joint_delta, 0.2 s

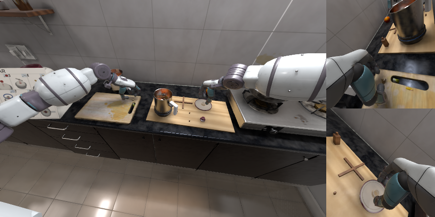R joints 130 47 -120 104 63 -41 53, 784 -164 75, 0 0 -100, 94 35 0, 46, tips 21 25 153, 34 91 154, 9 91 155. L joints 78 62 -54 97 86 -58 -21, 746 332 44, 0 0 -100, -68 73 0, 20, tips 24 -30 133, 26 -86 135, 8 -54 93. Torso joints 443. Base. Head 10 47. Camera 212 14 548, 67 12 -73, 17 -99 0

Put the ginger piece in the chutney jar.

R500500500500500500500501t500500500i500500500 L485496498493494515492501t500500500i500500500m500500499 B500500500
